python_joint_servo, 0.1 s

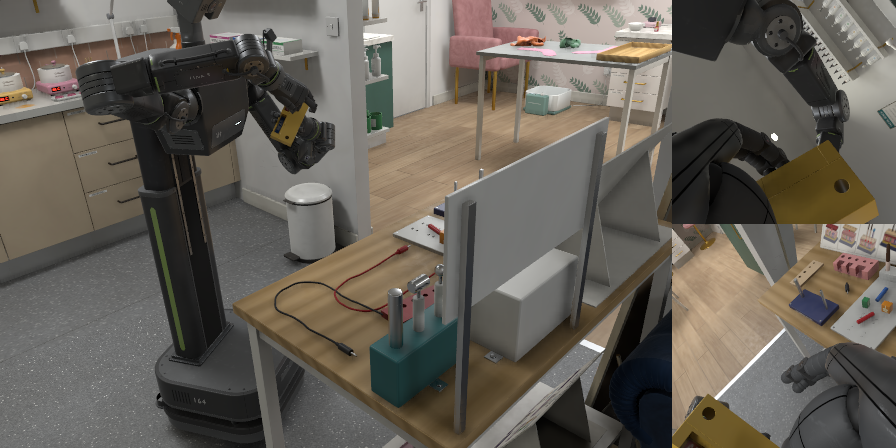R joints -22 113 38 112 148 -58 48, 417 -184 1190, -40 77 -49, 87 16 -46, 81, tips 13 -9 104, 20 87 105, 5 87 105, -8 34 55, -18 33 50. L joints 24 10 -40 112 131 -47 -150, 369 -128 1110, 36 -89 29, 86 19 -48, 50, tips 11 -6 105, 19 -68 105, 5 -68 105, -8 -36 47, -18 -35 43. Torso joints 700. Base. Camera 958 -1411 1495, -31 85 -43, 95 32 -6
right.servo_j([-0.388, 1.978, 0.668, 1.953, 2.591, -1.015, 0.835])
right.gripper.move(0.081)
right.move_thumb(0.013, -0.009, 0.104)
right.move_index(0.020, 0.087, 0.105)
right.move_middle(0.005, 0.087, 0.105)
right.move_ring(-0.008, 0.034, 0.055)
right.move_little(-0.018, 0.033, 0.050)
left.servo_j([0.421, 0.170, -0.696, 1.954, 2.292, -0.816, -2.614])
left.gripper.move(0.050)
left.move_thumb(0.011, -0.006, 0.105)
left.move_index(0.019, -0.068, 0.105)
left.move_middle(0.005, -0.068, 0.105)
left.move_ring(-0.008, -0.036, 0.047)
left.move_little(-0.018, -0.035, 0.043)
torso.move(0.700)
base.move(0.000, 0.000, 0.000)

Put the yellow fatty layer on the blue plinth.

right.servo_j([-0.387, 1.979, 0.669, 1.954, 2.592, -1.015, 0.838])
right.move_thumb(0.013, -0.010, 0.104)
right.move_middle(0.005, 0.088, 0.105)
right.move_ring(-0.009, 0.034, 0.055)
left.servo_j([0.453, 0.141, -0.703, 1.932, 2.296, -0.829, -2.636])
left.gripper.move(0.035)
left.move_thumb(0.014, -0.045, 0.095)
left.move_index(0.018, -0.049, 0.102)
left.move_middle(0.004, -0.048, 0.099)
left.move_ring(-0.008, -0.035, 0.047)
